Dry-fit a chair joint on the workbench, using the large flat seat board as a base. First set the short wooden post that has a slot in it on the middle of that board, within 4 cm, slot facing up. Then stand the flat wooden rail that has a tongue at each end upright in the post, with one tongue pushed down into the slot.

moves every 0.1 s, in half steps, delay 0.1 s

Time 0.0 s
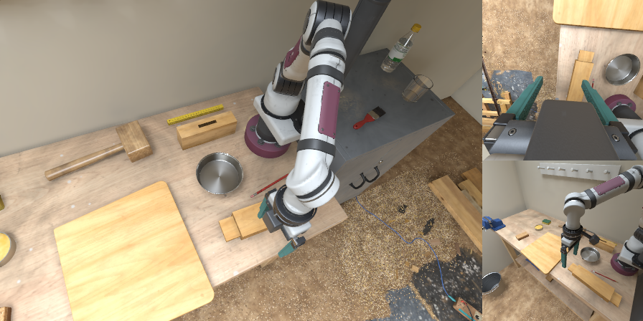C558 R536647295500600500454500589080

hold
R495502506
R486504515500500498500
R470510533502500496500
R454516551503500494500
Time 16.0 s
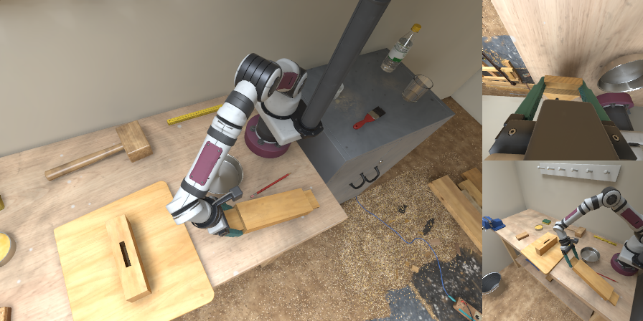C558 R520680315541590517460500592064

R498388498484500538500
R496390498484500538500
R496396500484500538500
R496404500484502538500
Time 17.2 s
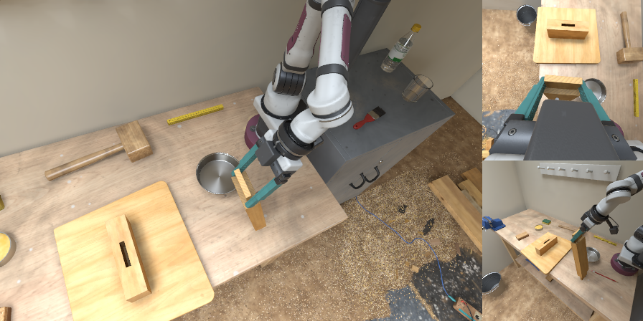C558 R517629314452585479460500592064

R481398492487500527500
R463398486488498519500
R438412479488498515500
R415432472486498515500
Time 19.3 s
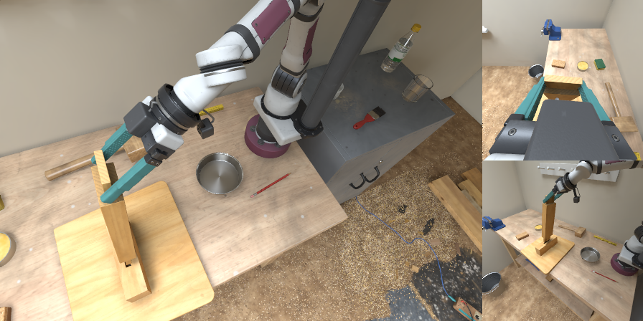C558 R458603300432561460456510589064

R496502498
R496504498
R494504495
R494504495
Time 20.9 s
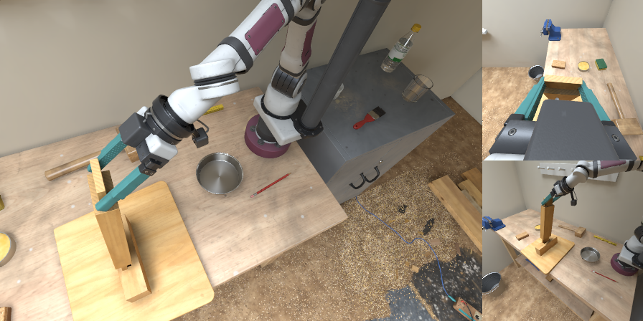C558 R456607298432561460457511590064

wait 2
R505498507
R511500511
R513500512
R509498507
R504498502
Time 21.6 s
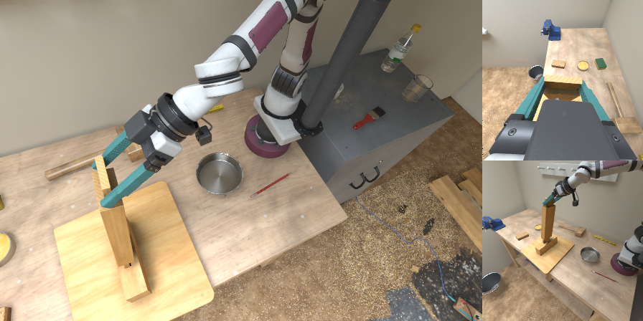C558 R458607300432561460457511590064

R498498498502500498500
R488498497503498494500
R478498496505498491500
R471498493505498489500
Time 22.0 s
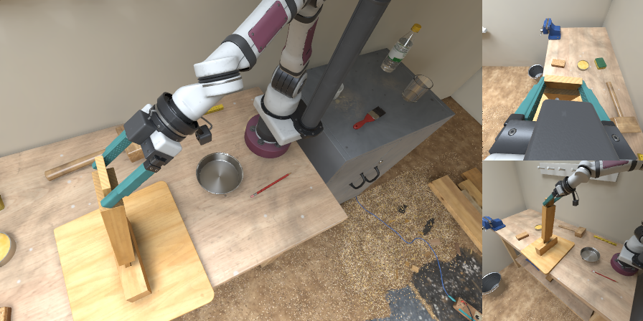C558 R456607300434563460456511589064

R467498492505498491500
R467498492505498493500
R471496489505498494500
R482496484504498498500
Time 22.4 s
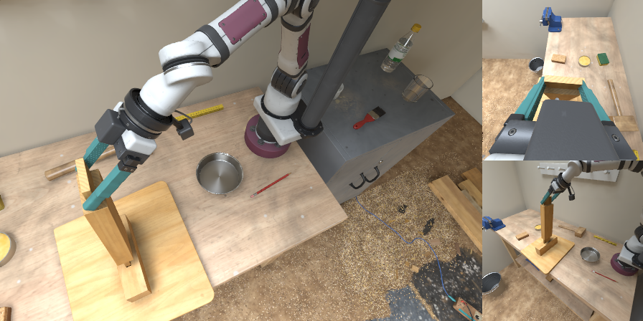C558 R450607298441571462456511589064

R492498483506500503500
R500498480505500507500
R504498478507500507500
R506502479505500507500
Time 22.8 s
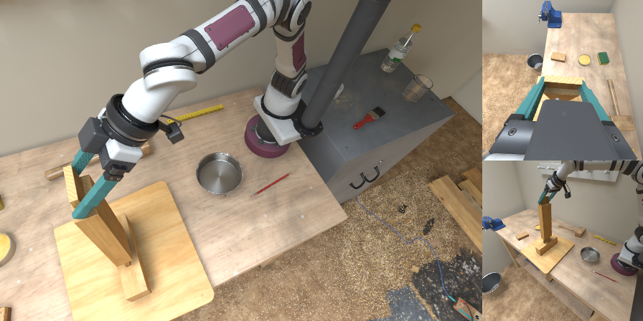C558 R449607294441573465456507589064

R508506483505500507500
R505504489
hold
hold
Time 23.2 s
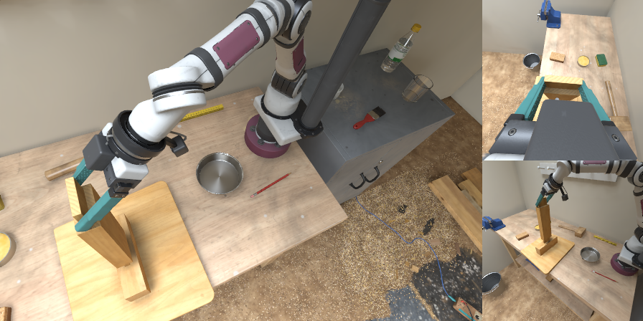C558 R450609291439573468456502590064

hold
R500498496
R501502492502498502500
R503512490
R503520492
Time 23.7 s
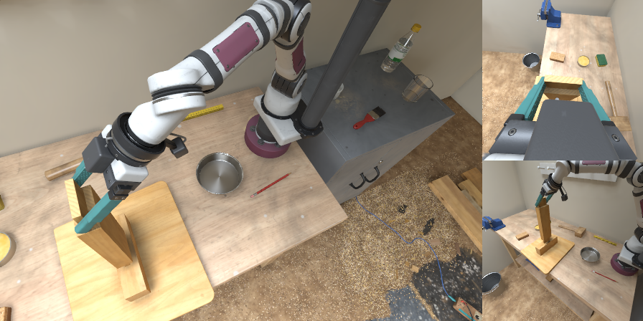C558 R450609290439573469455501589064

R502526496500500500500
R502526498
R502524500
R502522500
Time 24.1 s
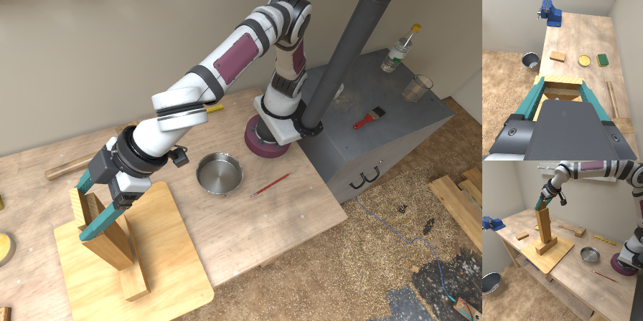C558 R451615289438572469455500589064

R500518502
R500514502
R500508500
hold
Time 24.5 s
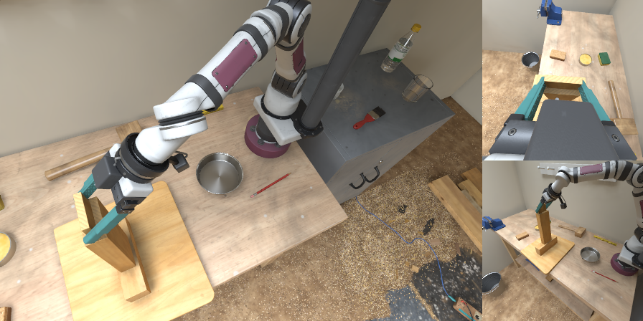C558 R450618289438572468455501589064

hold
hold
R500504502502500498516
R500502502
hold
